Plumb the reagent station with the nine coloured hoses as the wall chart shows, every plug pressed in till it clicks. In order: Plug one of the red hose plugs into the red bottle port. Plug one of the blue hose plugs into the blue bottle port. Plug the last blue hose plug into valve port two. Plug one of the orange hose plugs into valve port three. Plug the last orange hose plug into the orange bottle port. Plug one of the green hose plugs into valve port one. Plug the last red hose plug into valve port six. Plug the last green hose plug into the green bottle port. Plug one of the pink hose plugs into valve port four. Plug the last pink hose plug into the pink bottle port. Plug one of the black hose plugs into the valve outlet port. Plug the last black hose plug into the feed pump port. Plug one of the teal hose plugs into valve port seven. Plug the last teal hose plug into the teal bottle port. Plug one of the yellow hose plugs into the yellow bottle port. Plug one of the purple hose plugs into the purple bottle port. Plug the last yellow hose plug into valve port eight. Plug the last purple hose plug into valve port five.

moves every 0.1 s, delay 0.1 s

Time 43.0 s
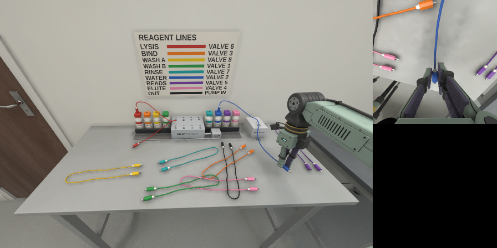C536 R597609340505599487594500535013e585548258 E506536

hold
R500499500
R499496500501498501500
R498488501501490501500e498494498
R497480501500481502500e497492499
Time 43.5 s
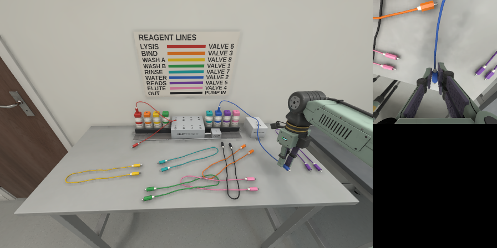C536 R597608340505599488593500537013e585548258 E506536

R496473502500470503500e497493499
R495470503501463504500e498495499
R493470503501459504500e499496500
R490470505500457504500e498496502
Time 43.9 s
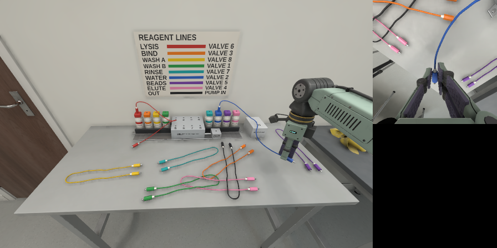C536 R595597341505599491568503573013e584545257 E506536

R487472506500456504500e498498504
R485473507500456503500e498499506
R483475508501456502500e499499506
R481476509501455502500e499499508
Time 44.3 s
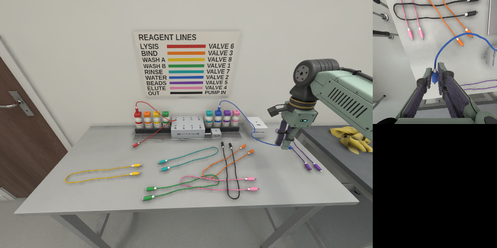C536 R589585343505600495512505599013e583544258 E506536

R479479510501456502500e498499510
R478480511501456501500
R476482511501456500500
R475485512501456500500e498502515
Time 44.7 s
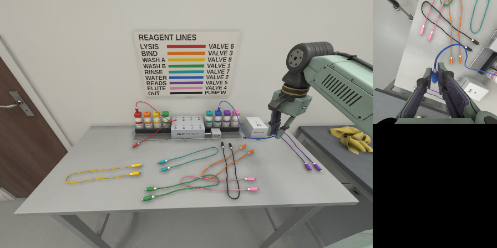C536 R581576348505600500451503587013e582544262 E506536

R474487513500456499500e497501516
R473488514501456499500e496501517
R473489514501456499500e496503517
R473491514501456498500e496504517
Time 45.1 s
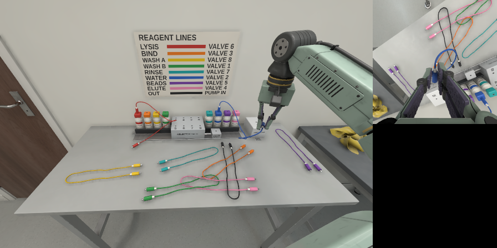C536 R570571353505600504409503541013e581545268 E506536

R472493514501456498500e496504519
R472495514501456497500e496505518
R472495515501457497500e495505518
R472497515501457496500e492497515
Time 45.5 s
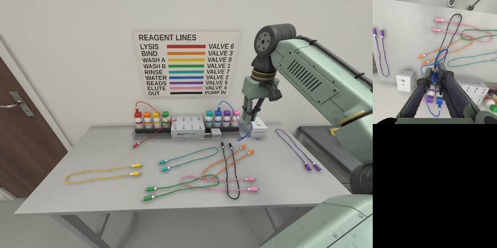C536 R559568359505600508403507479013e580546276 E506536

R472498515502457496500e491492512
R472498515502456495500e492496514
R472500516502456495500e493502518
R472502517502456494500e492506521
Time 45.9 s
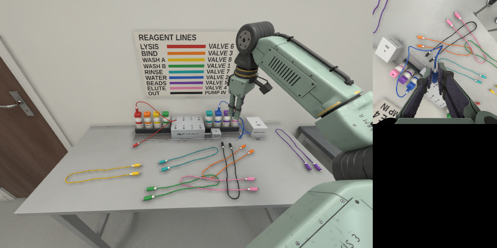C536 R547567366505599513434513426013e576545282 E506536

R472503516503458494500e493507519
R472503516504459493500e493507517
R473504517508463492500e497508512
R473505518512467492500e501511506
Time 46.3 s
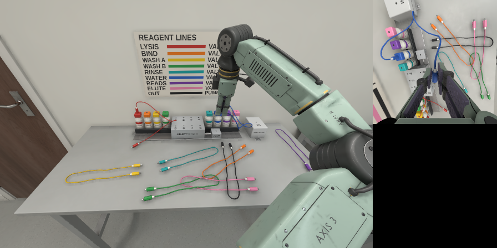C536 R536568373505598519488520403013e574547290 E506536

R472505519516470492500e504513502
R474507518518474491500e506515500
R475508518519476490500e507516499
R475509519520476489500e507522502
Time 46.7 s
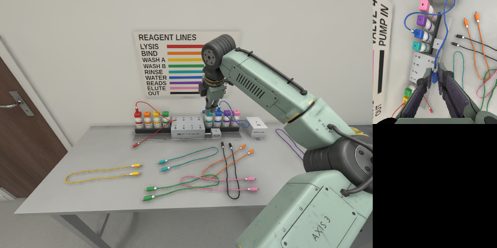C536 R524571381505590543532539414013e574552292 E506536

R476509519520477488500e506523502
R475510519520478486500
R477512519519480484500
R477514519520480482500
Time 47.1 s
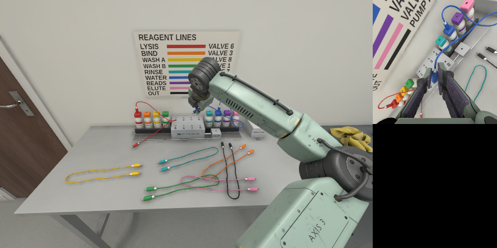C536 R514575389503574567565549442013e576560293 E506536

R480515519520482482500
R481516520521483480500
R483517520520485479500
R484519520520487478500
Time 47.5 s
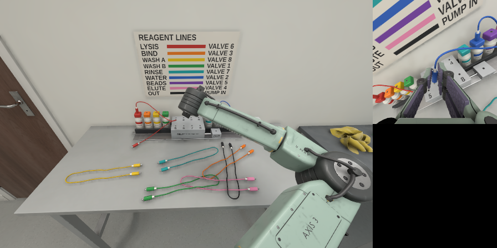C536 R506581398502552585589539475013e577566294 E506536

R487521520520489478500
R489522520520490478500
R491522521517492480500
R493522522514495484500
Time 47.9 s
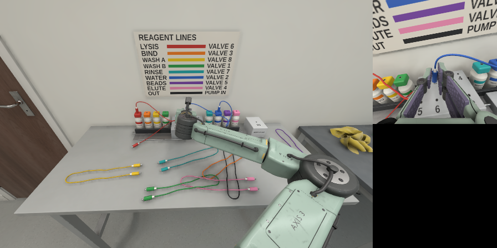C536 R500589406500527596599512497013e576572297 E506536

R496518524509497490500
R498513524
R501507522501500499500
R501504517
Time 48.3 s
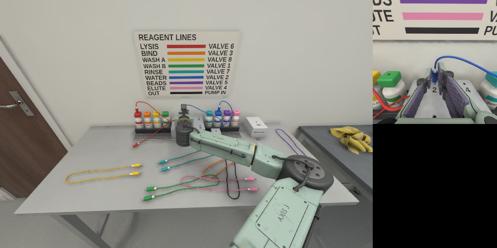C536 R499595416499517599600500501013e573579302 E506536

R501502511
hold
R500500501
hold
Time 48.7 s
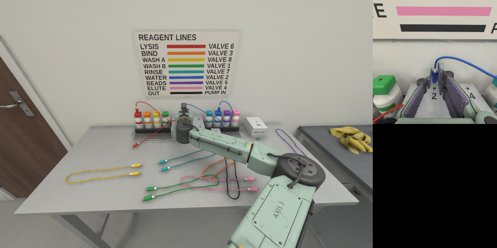C536 R499596420499516599600500501013e571580305 E506536

hold
R500504499500499498500
R499507498499499496500
R500508499
R500507500
R500508500
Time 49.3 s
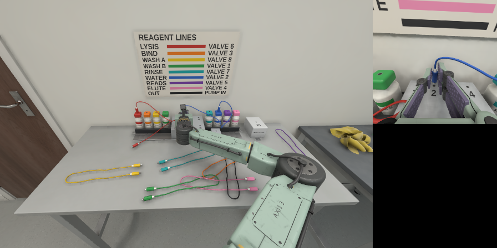C536 R499598419499517598600496502013e571579305 E506536

R500508500
R500509500
R500510500
R500511500
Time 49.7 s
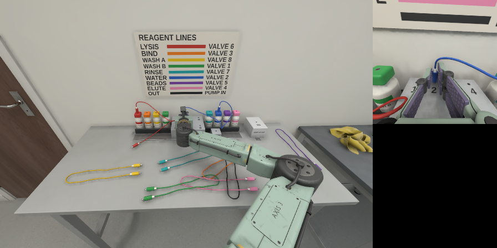C536 R499601419499517599600496502013e571582305 E506536

R500511500
hold
hold
R500502501
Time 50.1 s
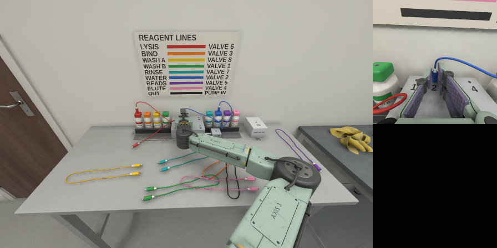C535 R498602419499516599600496502013e571584305 E506536

R500499501
R500498501
hold
R500498500
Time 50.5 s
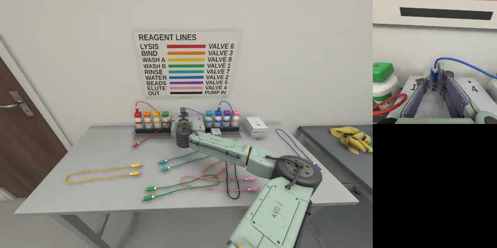C536 R498602419499518598600496502013e571582305 E506536

hold
R500498500501500500514
R500499500501500500512
hold
